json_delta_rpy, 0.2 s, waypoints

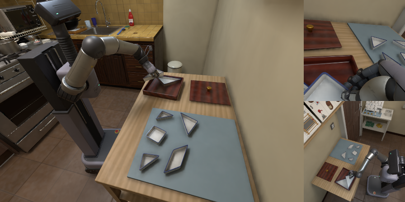R 510 72 122, 36 32 -88, 48 -87 -12, 0, tips 13 33 105, 20 45 105, 5 46 105, -9 37 47. Base. Camera 527 -706 577, -6 75 -66, 100 3 -5

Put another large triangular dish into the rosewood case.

{"arm": {"position": {"x": -1.5, "y": 0.9, "z": -24.5}, "rotation": {"roll": 0.0, "pitch": 0.0, "yaw": 2.0}, "thumb": {"thumb_x": 3.2, "thumb_y": 14.9, "thumb_z": -5.1}, "index": {"index_x": -1.9, "index_y": -4.6, "index_z": -1.1}, "middle": {"middle_x": -0.7, "middle_y": -6.9, "middle_z": -3.4}, "ring": {"ring_x": 0.0, "ring_y": 0.1, "ring_z": 0.0}}, "base": {"forward": 0.0, "left": 0.1, "turn_left": 0.0}}
